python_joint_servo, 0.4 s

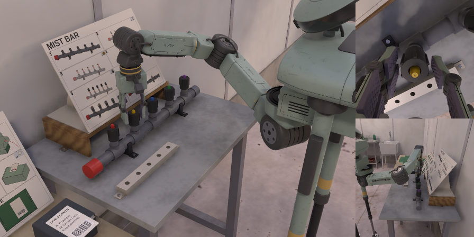R joints 32 107 -70 99 -69 107 -74, 663 162 119, 0 0 -100, -54 -84 0, 46. Torso joints 577. Base. Camera -69 1019 798, 47 -71 -53, -83 -55 0
arm.servo_j([0.565, 1.864, -1.215, 1.735, -1.208, 1.859, -1.298])
arm.gripper.move(0.046)
torso.move(0.577)
base.move(0.000, 0.000, 0.000)

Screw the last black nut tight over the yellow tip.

arm.servo_j([0.566, 1.864, -1.213, 1.735, -1.208, 1.860, -1.302])
arm.gripper.move(0.030)
